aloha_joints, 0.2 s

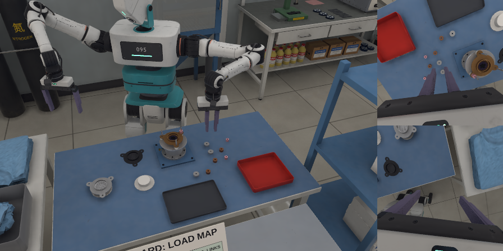R joints -27 130 23 115 -61 68 -143, 395 -321 226, 0 0 -100, 0 -100 0, 128. L joints 105 76 -103 116 93 -89 -128, 386 362 171, 0 0 -100, 21 -98 0, 27. Torso joints 389. Base. Camera 1463 395 1068, -77 -10 -63, -13 99 0
[1.828, 1.329, -1.806, 2.027, 1.628, -1.556, -2.237, 0.21, -0.464, 2.263, 0.402, 2.009, -1.057, 1.190, -2.504, 1.00, 0.389, 0.000, 0.000, 0.000]

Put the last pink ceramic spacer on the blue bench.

[1.829, 1.247, -1.804, 2.117, 1.646, -1.541, -2.216, 0.21, -0.462, 2.262, 0.402, 2.008, -1.055, 1.193, -2.506, 1.00, 0.388, 0.000, 0.000, 0.000]
